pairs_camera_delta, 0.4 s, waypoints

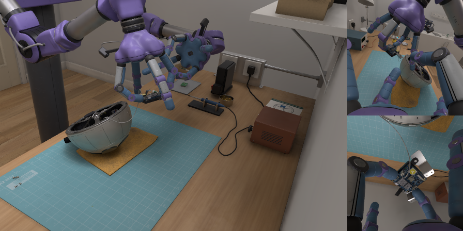R -60 -51 785, 22 92 33, 87 -34 35, 49, tips 0 -33 164, 123 0 175, 1 35 167, -116 0 177. L -8 -168 904, -59 42 -69, -38 -90 -22, 37, tips 0 28 179, 143 0 160, 0 -28 179, -144 0 160. Camera 1336, 8 -86 -50

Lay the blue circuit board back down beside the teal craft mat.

R: position x=+6 y=+39 z=-24 rotation rx=+2.1 ry=+13.5 rz=+7.0 grip=-15 thumb thumb_x=+0 thumb_y=+8 thumb_z=-5 index index_x=+6 index_y=+0 index_z=-4 middle middle_x=+0 middle_y=-14 middle_z=-7 ring ring_x=+0 ring_y=+0 ring_z=+0 | L: position x=+2 y=-2 z=+2 rotation rx=-0.1 ry=+0.1 rz=+0.1 grip=-1 thumb thumb_x=+0 thumb_y=+0 thumb_z=+0 index index_x=+3 index_y=+0 index_z=-3 middle middle_x=+0 middle_y=+0 middle_z=+0 ring ring_x=-3 ring_y=+0 ring_z=-3
